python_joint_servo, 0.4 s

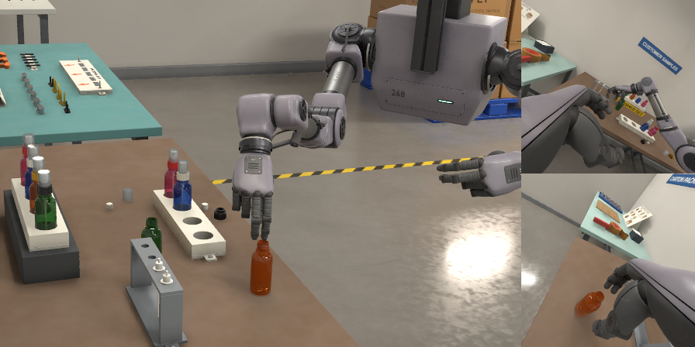R joints 62 -12 54 6 -82 -19, 735 -102 135, -1 0 -100, 88 48 -1, 57, tips 15 11 124, 24 82 125, 5 82 126, -11 40 66, -27 38 60. L joints 25 42 115 100 -71 45, 501 203 251, -26 -90 -34, -96 27 0, 62, tips 15 -8 124, 24 -86 126, 5 -85 125, -11 -40 66, -27 -37 59. Torso joints 388. Base. Camera 2047 565 787, -83 -43 -35, -47 88 5
right.servo_j([1.088, -0.214, 0.942, 0.105, -1.435, -0.328])
right.gripper.move(0.057)
right.move_thumb(0.015, 0.011, 0.124)
right.move_index(0.024, 0.082, 0.125)
right.move_middle(0.005, 0.082, 0.126)
right.move_ring(-0.011, 0.040, 0.066)
right.move_little(-0.027, 0.038, 0.060)
left.servo_j([0.441, 0.733, 2.013, 1.750, -1.241, 0.780])
left.gripper.move(0.062)
left.move_thumb(0.015, -0.008, 0.124)
left.move_index(0.024, -0.086, 0.126)
left.move_middle(0.005, -0.085, 0.125)
left.move_ring(-0.011, -0.040, 0.066)
left.move_little(-0.027, -0.037, 0.059)
torso.move(0.388)
base.move(0.000, 0.000, 0.000)

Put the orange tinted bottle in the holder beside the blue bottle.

right.servo_j([1.111, -0.220, 0.872, 0.109, -1.380, -0.339])
right.move_middle(0.005, 0.083, 0.126)
right.move_ring(-0.011, 0.040, 0.065)
left.move_index(0.024, -0.085, 0.126)
left.move_middle(0.005, -0.086, 0.125)
left.move_little(-0.027, -0.038, 0.059)
